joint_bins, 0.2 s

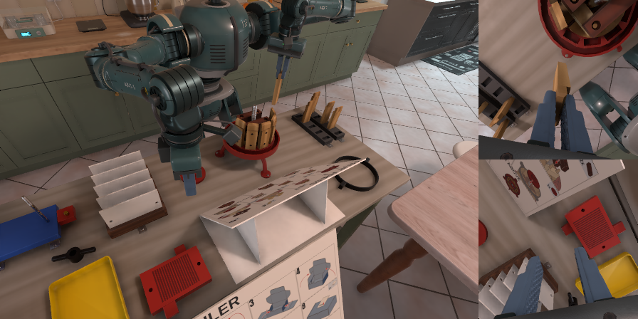R joints 106 49 -92 57 93 -105 -55, 550 -429 287, 0 0 -100, 89 -45 0, 36. L joints 111 29 -83 115 115 -97 27, 331 63 301, -1 0 -100, -89 -46 1, 8. Torso joints 384. Base. Camera 845 -563 677, -52 47 -71, 62 78 6

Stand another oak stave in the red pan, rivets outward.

128 128 128 127 128 128 128 84 141 97 129 109 139 130 167 0 127 128 128 128
